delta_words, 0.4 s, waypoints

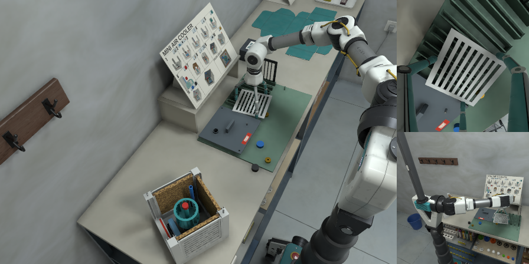R 182 1182 1130, 0 100 0, 93 0 -37, 170, tips 0 -79 199, 84 50 198, -85 49 198. Base. Camera 1217, -5 78 63, 100 7 0

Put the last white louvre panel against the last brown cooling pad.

R right 1 up 11 tipaway 0 close 16t500511502i487494504m514495504 B500500500
